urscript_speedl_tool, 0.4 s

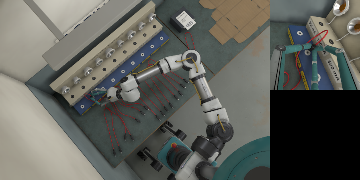R -269 1436 229, -85 53 5, 3 -4 100, 4, tips 0 -18 198, 1 2 198, -5 1 200. Base. Camera 1525, 0 98 18, 100 0 0

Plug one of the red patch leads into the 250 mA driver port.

speedl(in_tool([-0.009, -0.001, 0.007, -0.08, -0.02, -0.14]), a=5)
rq_move(201)
set_thumb([0.000, 0.000, 0.000])
set_index([0.000, 0.000, 0.000])
set_middle([0.000, 0.000, 0.000])
set_base([0.000, 0.000, 0.000])
